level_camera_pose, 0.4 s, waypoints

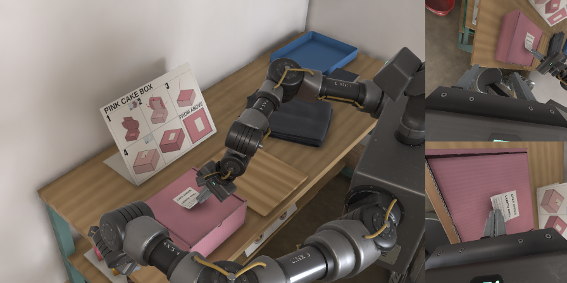R -25 1043 983, -46 88 14, -66 -44 61, 0. L -153 935 703, 16 83 54, 58 -52 63, 73. Base. Camera 1188, 0 64 77, 100 -1 0
R494761496454588514434456561000 L462734426516583554558448563073 B500500500

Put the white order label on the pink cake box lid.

R494764496454588514434456561000
